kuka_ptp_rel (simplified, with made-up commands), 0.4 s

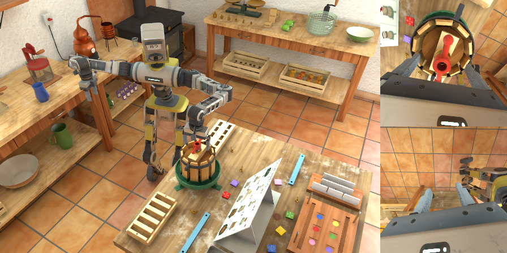R joints 126 66 -93 113 -63 112 141, 341 -292 352, 0 0 -100, -100 0 0, 58. L joints 108 55 -95 75 98 -103 15, 495 375 273, -1 0 -100, -10 -99 0, 110. Torso joints 410. Base. Camera 1527 681 1358, -71 -23 -67, -28 96 -3

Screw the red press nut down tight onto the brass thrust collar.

R: PTP_REL {A1 -0.10, A2 -0.02, A3 -0.06, A4 -0.15, A5 -0.10, A6 -0.04, A7 -0.16}
L: PTP_REL {A1 -1.14, A2 -5.11, A3 0.75, A4 -3.65, A5 -0.29, A6 0.99, A7 1.43}
